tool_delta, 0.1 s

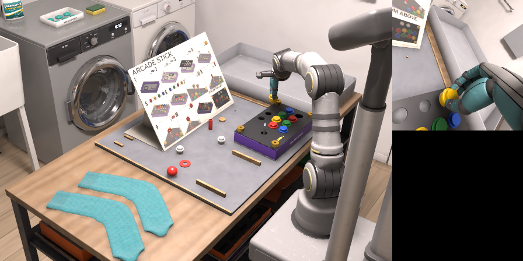R 286 890 1575, 0 100 1, 8 -1 100, 18, tips 12 24 104, 18 54 106, 3 55 105. Base. Camera 1023, 0 55 83, 100 -1 0

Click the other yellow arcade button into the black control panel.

R437487506501500501485t502512497i499490497m500497499 B500500500
